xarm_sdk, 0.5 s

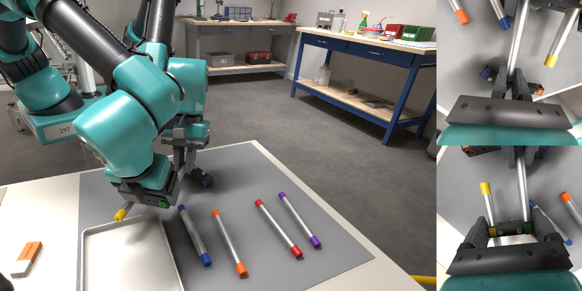R 717 -159 67, -26 37 -89, 82 57 0, 80. L 681 -54 64, 13 -18 -98, -83 -56 0, 14. Camera 1088 -352 398, -62 61 -49, 69 72 4
right.set_servo_cartesian([716.7, -158.5, 67.0, -179.8, -26.9, 124.3])
right.set_gripper_position(721)
left.set_servo_cartesian([681.4, -53.6, 63.5, -179.8, -12.7, -55.9])
left.set_gripper_position(125)

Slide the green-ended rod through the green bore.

right.set_servo_cartesian([716.8, -158.0, 67.4, -179.9, -27.0, 124.5])
right.set_gripper_position(631)
left.set_servo_cartesian([689.9, -65.7, 64.4, -179.8, -12.9, -56.1])
left.set_gripper_position(0)
